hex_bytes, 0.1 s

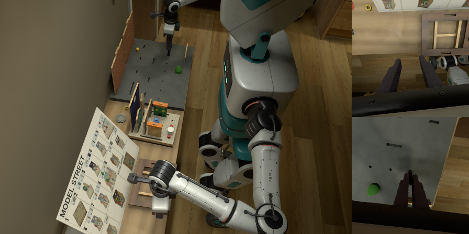R 34 1146 1246, 0 100 0, 14 0 99, 8. L 10 1049 365, 0 100 0, 3 0 100, 45. Base. Camera 1207, 5 82 57, 100 -6 0

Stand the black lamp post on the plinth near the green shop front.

7FF7FF7D6800800800FFF800800800800800800A5F800800800
